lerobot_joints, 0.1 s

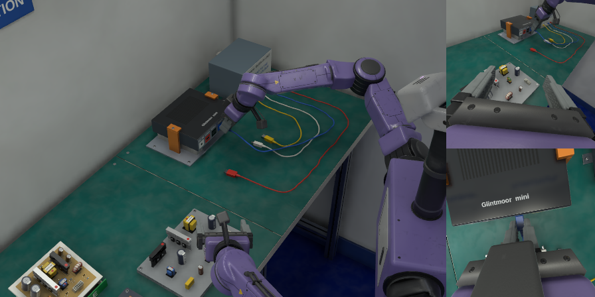R joints -50 117 -124 95 60 87 -153, 598 -406 924, 42 -17 -89, -38 -93 0, 15. L joints 145 56 43 116 1 -32 116, 510 79 1020, 32 -87 -39, -95 -30 -11, 94. Torso joints 596. Base. Camera 294 967 2084, 17 -73 -67, -98 -20 -2
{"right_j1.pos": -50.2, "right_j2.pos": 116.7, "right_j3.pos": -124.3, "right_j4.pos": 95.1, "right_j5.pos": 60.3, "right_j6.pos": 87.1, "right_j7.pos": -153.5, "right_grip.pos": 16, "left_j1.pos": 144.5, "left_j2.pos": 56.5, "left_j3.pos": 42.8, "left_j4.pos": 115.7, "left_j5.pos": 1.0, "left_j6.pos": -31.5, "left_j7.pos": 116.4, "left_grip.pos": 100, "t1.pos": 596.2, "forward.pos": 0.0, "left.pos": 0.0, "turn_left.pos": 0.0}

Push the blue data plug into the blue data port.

{"right_j1.pos": -50.1, "right_j2.pos": 117.1, "right_j3.pos": -124.1, "right_j4.pos": 94.3, "right_j5.pos": 61.0, "right_j6.pos": 87.6, "right_j7.pos": -154.2, "right_grip.pos": 31, "left_j1.pos": 144.5, "left_j2.pos": 56.4, "left_j3.pos": 42.9, "left_j4.pos": 115.7, "left_j5.pos": 1.0, "left_j6.pos": -31.5, "left_j7.pos": 116.4, "left_grip.pos": 100, "t1.pos": 596.2, "forward.pos": 0.0, "left.pos": 0.0, "turn_left.pos": 0.0}
